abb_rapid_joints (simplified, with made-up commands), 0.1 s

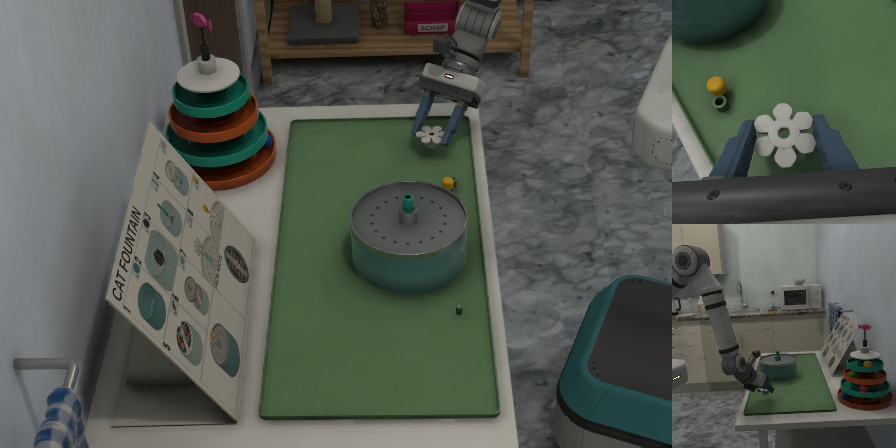R joints -10 47 121 98 44 17, 516 236 54, 13 72 -68, 98 -18 0, 51. Torso joints 545. Camera -81 1809 1241, 35 -69 -64, -91 -42 -5
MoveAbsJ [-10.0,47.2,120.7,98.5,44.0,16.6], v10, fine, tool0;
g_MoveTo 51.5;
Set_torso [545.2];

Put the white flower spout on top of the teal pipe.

MoveAbsJ [-14.1,43.6,119.9,94.1,43.6,22.8], v300, fine, tool0;
g_MoveTo 41.9;
